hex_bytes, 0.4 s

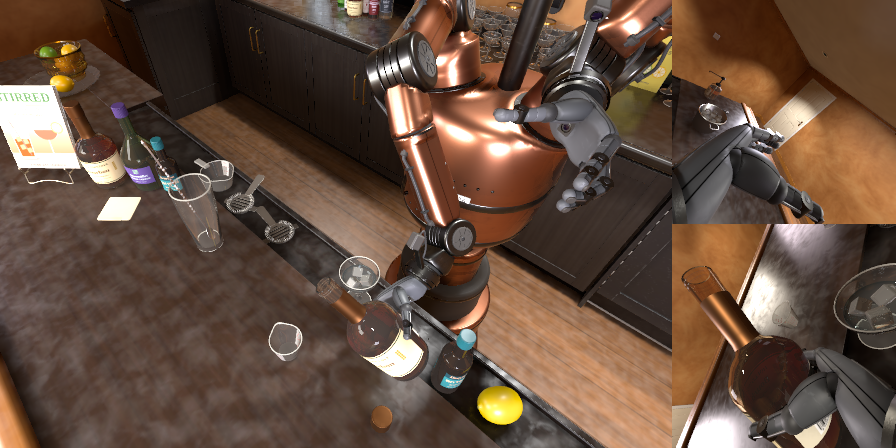R 83 599 301, -22 9 -97, -71 67 22, 81, tips 12 -5 104, 16 95 100, 2 92 105, -12 92 101. L 186 207 288, -89 -5 -46, -44 -16 88, 81, tips 13 10 103, 18 -89 104, 3 -89 105, -11 -90 102. Camera 708, 0 73 68, 100 0 0

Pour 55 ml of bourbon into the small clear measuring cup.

8268A58E38A0830B2E2197F47F78018008008008077F380C800800800800800800800800800000800800800800800800800800800800800800
